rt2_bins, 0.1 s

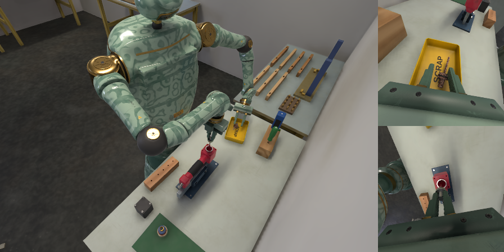R 341 27 259, -1 0 -100, 98 18 -1, 12. L 281 366 47, 36 -74 -57, -90 -43 -1, 34. Base. Camera 682 -433 968, -48 45 -75, 67 74 2

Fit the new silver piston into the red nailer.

0 129 128 121 127 128 127 255 128 128 136 128 128 128 176 128 128 128
